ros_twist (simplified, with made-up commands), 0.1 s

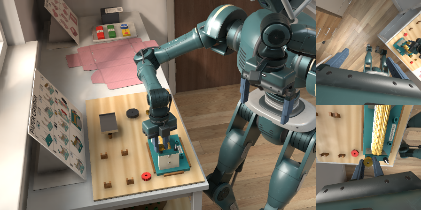R 436 -151 129, 0 1 -100, -97 22 0, 24. L 405 218 478, 0 0 -100, 0 -100 0, 110. Base. Camera 1103 657 1065, -51 -63 -58, -75 66 -4

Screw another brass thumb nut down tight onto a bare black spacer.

right_twist: {linear: {x: 0.000, y: 0.000, z: 0.000}, angular: {x: 0.00, y: 0.00, z: 0.00}}
right_gripper: {position: 0.013}
left_twist: {linear: {x: 0.000, y: 0.000, z: 0.000}, angular: {x: 0.00, y: 0.00, z: 0.00}}
left_gripper: {position: 0.110}
cmd_vel: {linear: {x: 0.000, y: 0.000}, angular: {z: 0.00}}
